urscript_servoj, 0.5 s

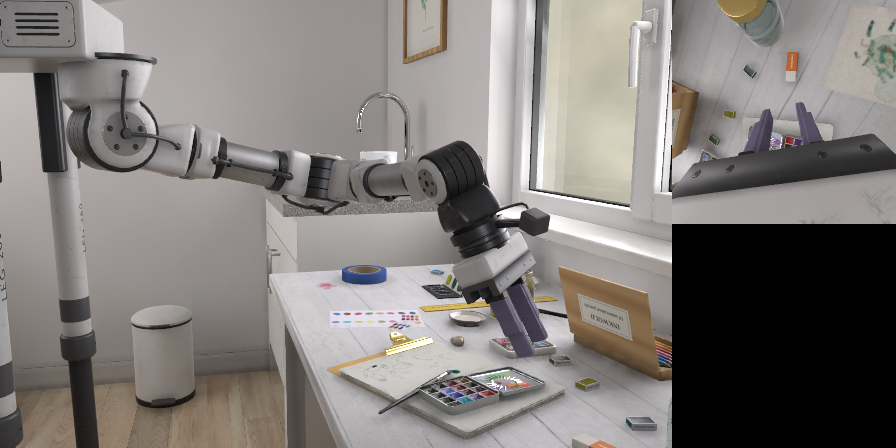R joints -32 76 87 107 123 79 -29, 777 -223 118, 40 -20 -89, -68 -72 -15, 33. Torso joints 638. Base. Camera 482 -921 367, 9 99 -15, 100 -9 -1
servoj([-0.5612, 1.3258, 1.5223, 1.8711, 2.1396, 1.3740, -0.5134])
rq_move(177)
set_torso([0.638])
set_base([0.000, 0.000, 0.0000])

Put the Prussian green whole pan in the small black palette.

servoj([-0.4931, 1.2361, 1.5265, 1.7220, 2.3887, 1.3066, -0.8214])
